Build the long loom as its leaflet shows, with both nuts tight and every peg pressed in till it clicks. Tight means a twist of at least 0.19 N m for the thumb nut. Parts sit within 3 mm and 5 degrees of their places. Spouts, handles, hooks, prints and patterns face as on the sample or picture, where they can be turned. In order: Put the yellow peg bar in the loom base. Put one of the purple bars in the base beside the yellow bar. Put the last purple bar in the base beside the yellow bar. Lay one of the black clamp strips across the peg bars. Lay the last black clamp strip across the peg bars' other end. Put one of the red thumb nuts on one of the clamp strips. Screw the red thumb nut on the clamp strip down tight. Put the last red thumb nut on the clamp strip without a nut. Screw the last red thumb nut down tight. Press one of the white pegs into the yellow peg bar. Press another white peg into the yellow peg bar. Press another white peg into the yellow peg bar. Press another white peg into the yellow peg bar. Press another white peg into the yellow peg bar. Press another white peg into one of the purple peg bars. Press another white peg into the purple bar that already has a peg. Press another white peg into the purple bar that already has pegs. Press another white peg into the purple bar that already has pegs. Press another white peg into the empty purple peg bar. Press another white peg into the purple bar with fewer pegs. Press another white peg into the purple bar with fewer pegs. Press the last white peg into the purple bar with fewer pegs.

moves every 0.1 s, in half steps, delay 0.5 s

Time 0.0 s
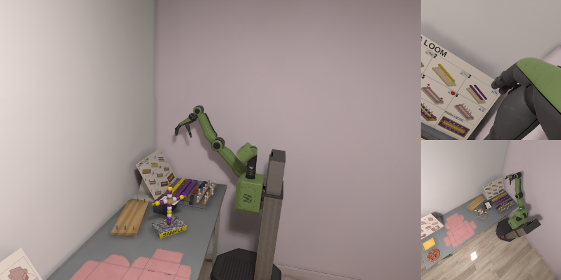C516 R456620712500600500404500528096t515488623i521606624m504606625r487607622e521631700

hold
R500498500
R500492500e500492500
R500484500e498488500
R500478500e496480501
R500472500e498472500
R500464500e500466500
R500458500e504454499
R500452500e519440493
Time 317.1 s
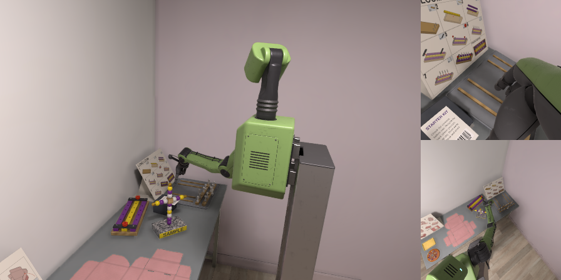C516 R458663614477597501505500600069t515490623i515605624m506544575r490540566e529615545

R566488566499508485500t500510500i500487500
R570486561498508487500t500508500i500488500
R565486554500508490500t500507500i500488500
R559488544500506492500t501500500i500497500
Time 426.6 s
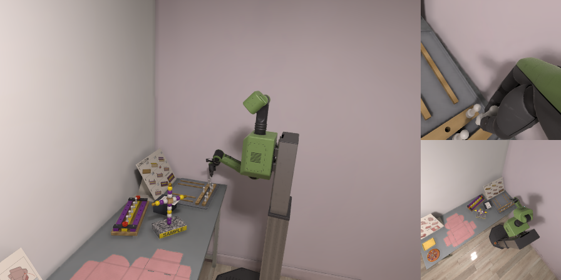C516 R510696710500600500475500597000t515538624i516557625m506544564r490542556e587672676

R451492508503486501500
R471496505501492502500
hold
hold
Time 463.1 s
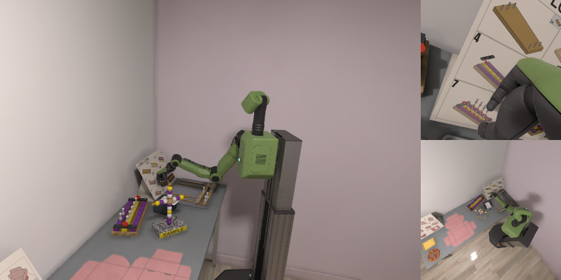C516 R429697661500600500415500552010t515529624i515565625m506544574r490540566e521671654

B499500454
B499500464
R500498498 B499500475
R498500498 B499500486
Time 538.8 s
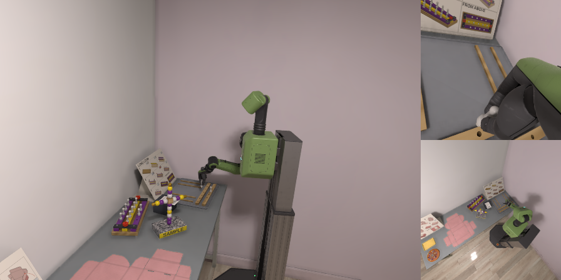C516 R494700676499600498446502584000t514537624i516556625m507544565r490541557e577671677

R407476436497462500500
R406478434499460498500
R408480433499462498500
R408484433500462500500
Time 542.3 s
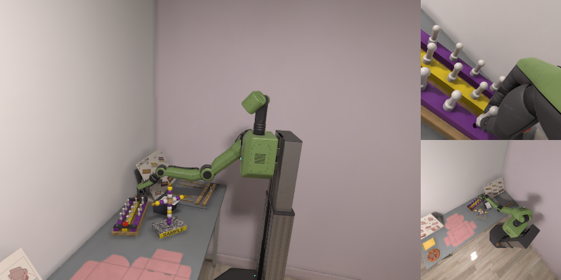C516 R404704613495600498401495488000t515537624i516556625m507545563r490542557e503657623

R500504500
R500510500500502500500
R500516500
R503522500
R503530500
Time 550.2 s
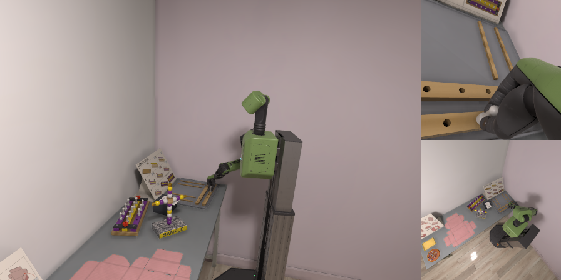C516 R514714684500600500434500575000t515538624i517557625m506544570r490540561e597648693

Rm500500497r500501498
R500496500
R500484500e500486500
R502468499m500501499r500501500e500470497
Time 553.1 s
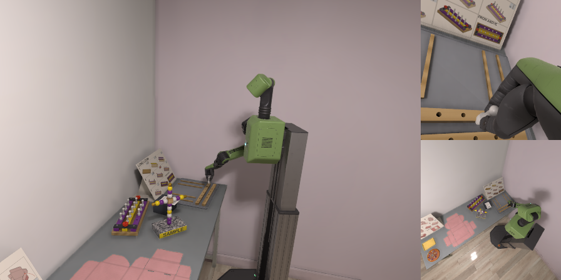C516 R508691675500600500426500568000t516537624i516557625m506545563r490543556e591626694

B477498578
B476498579
B475498580
B475498582
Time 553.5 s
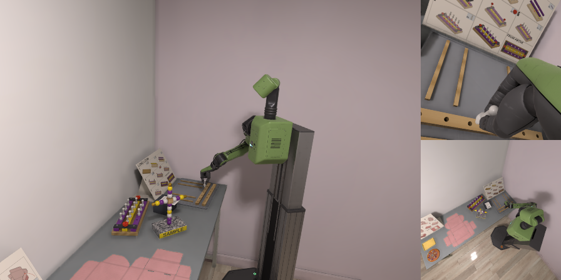C516 R501691661500600500415500553000t516537624i516557625m506545563r490543556e579626694

B475498583
B475498582
B475498580
B476498578
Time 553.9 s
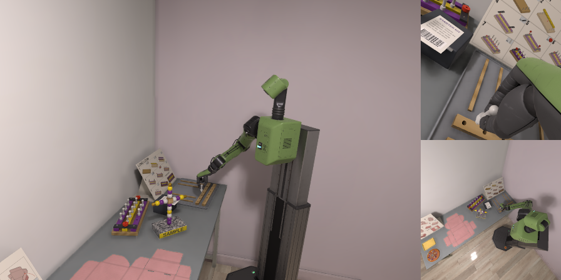C516 R496691640500600500405500532000t516538624i516557625m506545563r490543556e564626691

B477498576
B478498572
B479498567
B480498563
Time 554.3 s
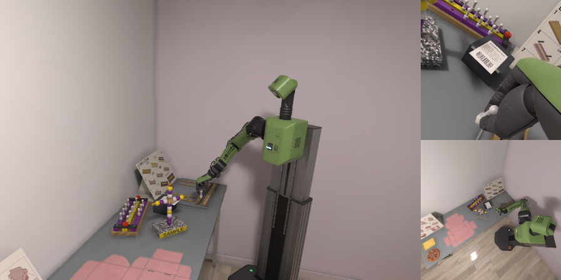C516 R496691618500600500400500507000t516538624i516557625m506545563r490543556e550626684

B482498558
Rt500510496 B484499552
R500500500 B486499545
B488499539
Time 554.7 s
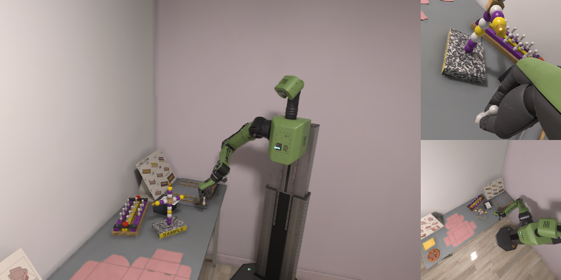C516 R502691598500600500401500484000t516538624i516557625m506545563r490543556e538626674

B490499533
B492499526
B495499518
R499500502 B497499510
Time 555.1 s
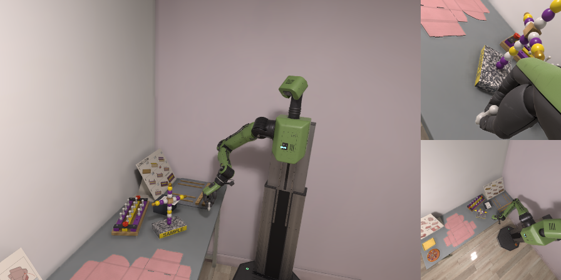C516 R509691583500600500406500466000t516537624i516557625m506545563r490543556e531626665

R499500502 B500499504
B505499501
B512499500
B519499502
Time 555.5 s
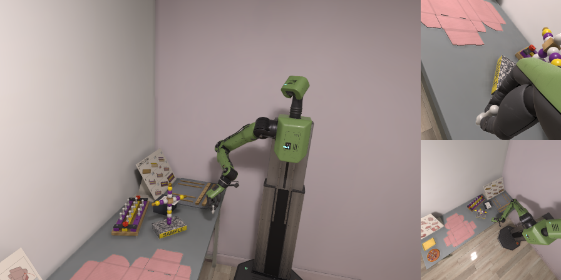C516 R515691576500600500410500456000t515537624i516557625m506545563r490543556e528626660

B526499504
B532500506
B537500506
B543500504
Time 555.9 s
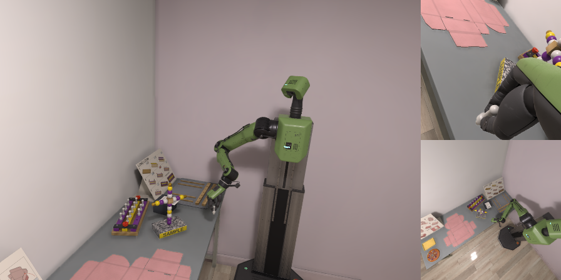C516 R515691575500600500411500455000t515537624i516557625m506545563r490543556e527626658

B549500503
B554500504
B558500504
B561501504
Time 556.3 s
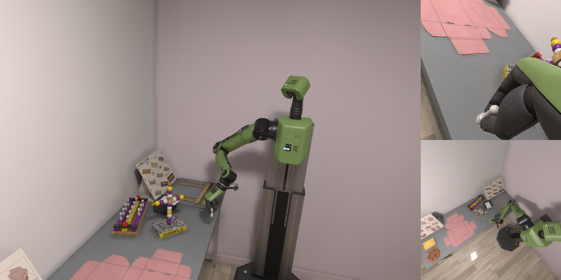C516 R512691565500600500410500456000t515537624i516557625m506545563r490543556e524626649

B564501503
B567501501
Rt502510497 B569501500
B571501500
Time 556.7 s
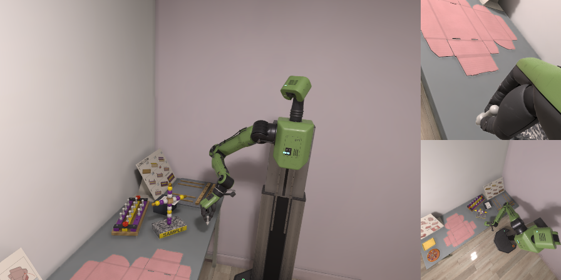C516 R505691545500600500410500456000t515537624i516557625m506545563r490543556e518626629

B572501499
B572501499
B571501498
B569500497
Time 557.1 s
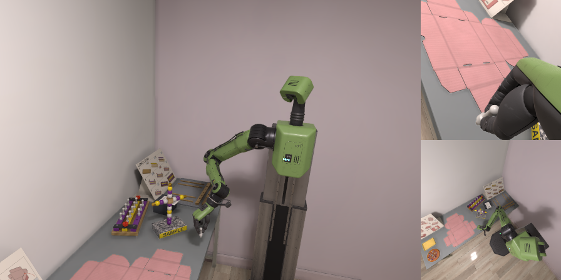C516 R497691518500600500411500455000t515537624i516557625m506545563r490543556e509626601

B567500497
B565500499
B562500500
B558500499
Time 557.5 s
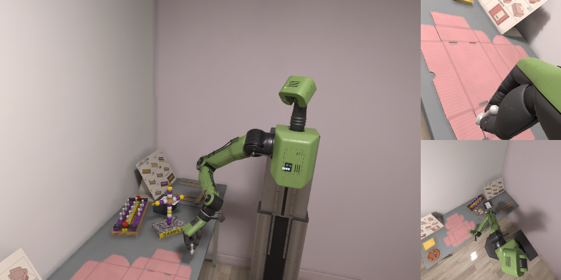C516 R488691487500600500411500455000t515537624i516557625m506545563r490543556e500626571

B553500499
B549500499
B544500499
B538500499
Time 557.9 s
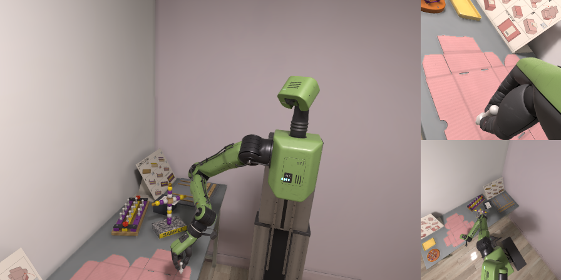C516 R479692459500600500410500456000t515537624i516557625m506545563r490543556e491626543

B532500500
B525500500
B519500500
B512500499
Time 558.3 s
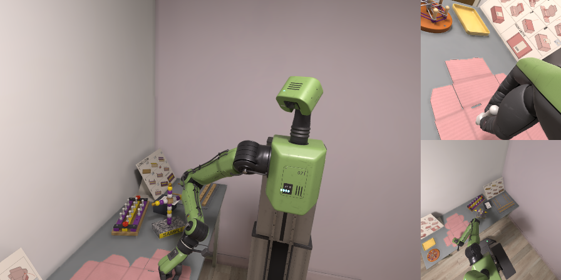C516 R472692436500600500410500456000t515537624i516557625m506545563r490543556e484626520

B505500499
B501500495
B501500487
B503500475
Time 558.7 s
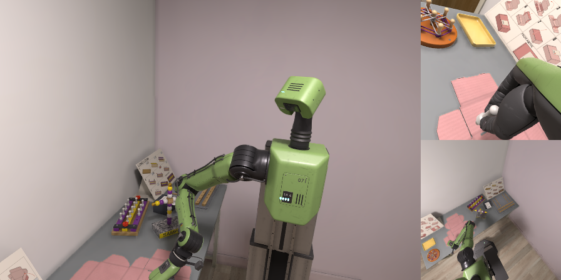C516 R467692422500600500410500456000t515537624i516557625m506545563r490543556e480626506

R500500500 B505500464
B506500454
R499500502 B507500446
B508500438
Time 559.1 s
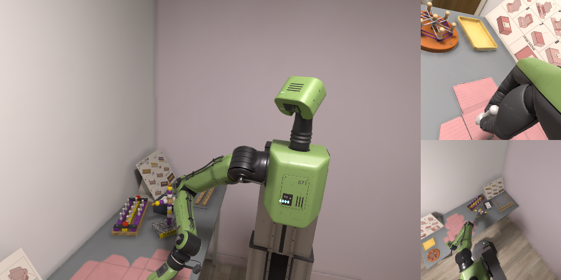C516 R466692419500600500410500456000t515537624i516557625m506545563r490543556e479626503

B509500432
B510500427
R500498500 B510500423
B510500421
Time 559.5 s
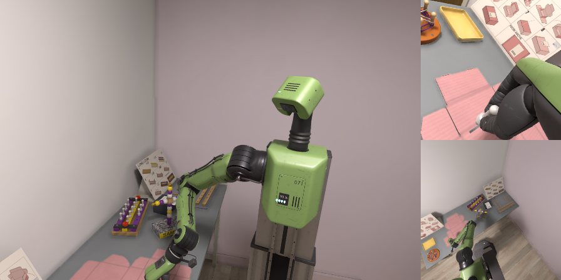C516 R462692430500600500406500466000t515537624i516557625m506545563r490543556e483626512

B510500421
B510500423
B510500426
B509500430
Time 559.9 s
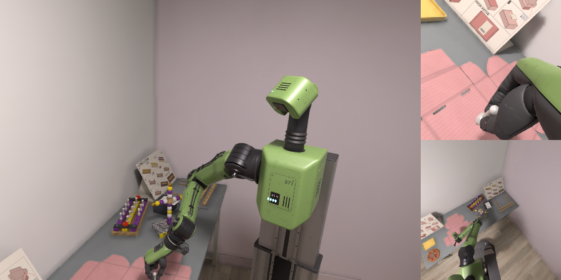C516 R457691451500600500401500485000t515537624i516557625m506545563r490543556e494625526

B508500436
R500500500 B507500444
B507500453
B505500462
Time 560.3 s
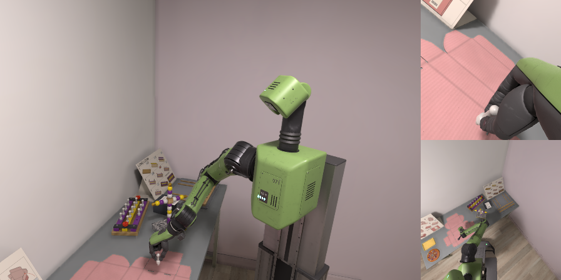C516 R456691476500600500400500509000t515537624i516557625m506545563r490543556e509625541

B504500473
R500500498 B502500485
R499500496
hold
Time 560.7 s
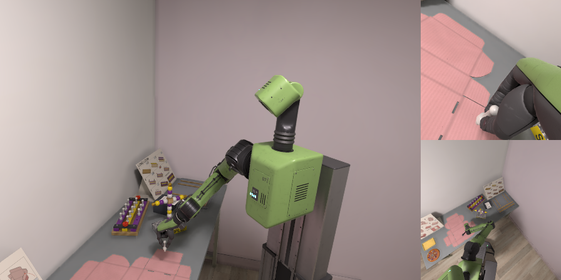C516 R460691496500600500404500528000t515537624i516557625m506545563r490543556e525625549

hold
hold
hold
hold
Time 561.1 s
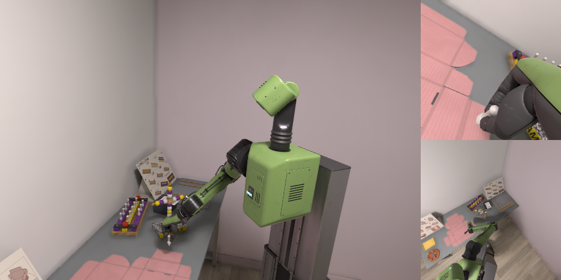C516 R463691505500600500407500537000t515537624i516557625m506545563r490543556e532625552

E496500
E476500
E446500
E418500
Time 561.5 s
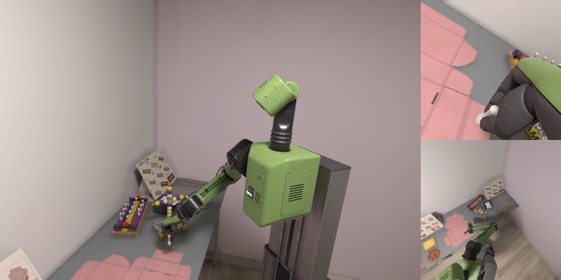C516 R462691504500600500407500537000t515537624i516557625m506545563r490543556e533626551

E408500
E420500
E449500
hold
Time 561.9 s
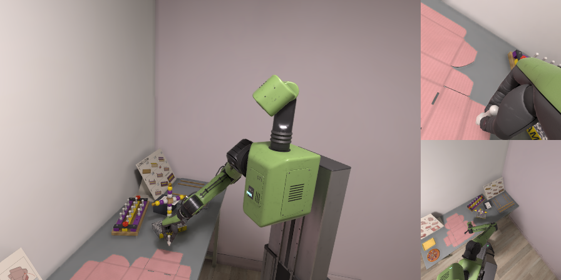C516 R462691504500600500407500537000t515537624i516557625m506545563r490543556e533626551

hold
hold
hold
hold
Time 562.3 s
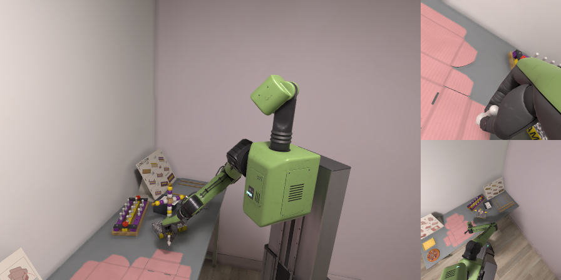C516 R462691504500600500407500537000t515537624i516557625m506545563r490543556e533626551

hold
R489494508503506500500
R477486519507514503500
R460478533512524506500
R443470547514534510500
R430462556515546511500
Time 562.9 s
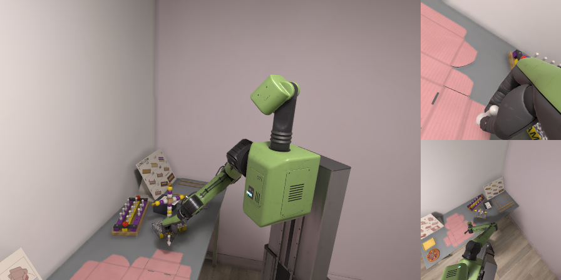C516 R462691504500600500407500537000t515537624i516557625m506545563r490543556e533626551

R423458564514554512500
R419458569512556514500
R422458574509558513500
R424462580508560511500
